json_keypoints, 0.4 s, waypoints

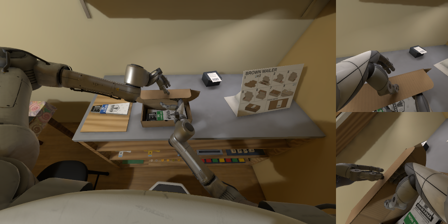R 597 59 990, 57 81 -13, 82 -57 0, 59, tips 12 12 134, 25 86 136, 6 89 135, -12 90 131. L 624 53 1047, 4 -57 -82, -99 -13 4, 43, tips 14 -22 134, 25 -81 135, 6 -82 135, -11 -82 131. Base. Head 5 53. Camera 127 7 1491, 60 5 -80, 9 -100 0
{"right": {"points": [529.2, -38.8, 1005.5, 564.8, 81.4, 989.3, 629.9, 36.0, 989.7], "thumb": [12.2, 12.0, 134.3], "index": [24.9, 85.8, 135.5], "middle": [6.5, 89.3, 135.4], "ring": [-11.8, 90.3, 131.4]}, "left": {"points": [619.7, 122.3, 1144.7, 593.3, 49.2, 1048.0, 655.5, 57.4, 1045.2], "thumb": [14.0, -22.3, 133.7], "index": [24.6, -80.9, 135.4], "middle": [6.3, -81.7, 135.2], "ring": [-10.9, -81.7, 131.3]}, "base": [0.0, 0.0, 0.000], "head": [0.089, 0.921]}

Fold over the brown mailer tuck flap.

{"right": {"points": [530.1, -44.9, 984.8, 565.8, 75.0, 968.5, 630.0, 30.4, 968.4], "thumb": [12.7, 15.5, 134.3], "index": [24.9, 86.2, 135.7], "middle": [6.5, 86.7, 135.4], "ring": [-11.8, 86.8, 131.4]}, "left": {"points": [635.1, 124.7, 1119.7, 591.3, 49.3, 1029.5, 662.5, 58.8, 1016.6], "thumb": [12.4, -12.5, 134.6], "index": [24.5, -80.3, 135.2], "ring": [-10.9, -81.6, 131.3]}, "base": [0.0, -0.1, 0.000], "head": [0.091, 0.920]}
